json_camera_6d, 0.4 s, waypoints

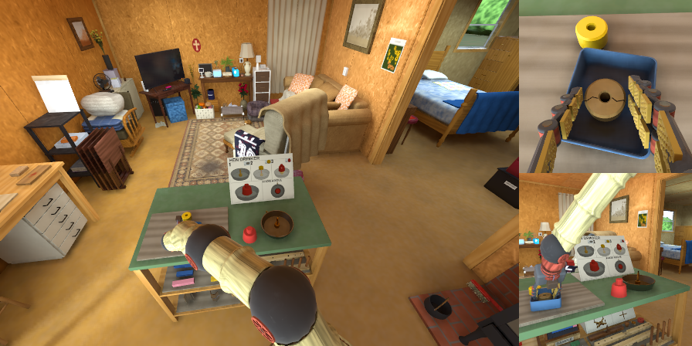R -389 316 1114, -12 15 98, 99 -10 13, 60. Camera 1004, 1 -78 -63
{"arm": {"position": [-0.389, 0.316, 1.114], "rotation": [-0.119, -0.984, 0.134, 0.986, -0.101, 0.135], "gripper": 0.060}}

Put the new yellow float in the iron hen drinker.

{"arm": {"position": [-0.355, 0.258, 1.087], "rotation": [-0.119, -0.984, 0.136, 0.986, -0.101, 0.134], "gripper": 0.060}}
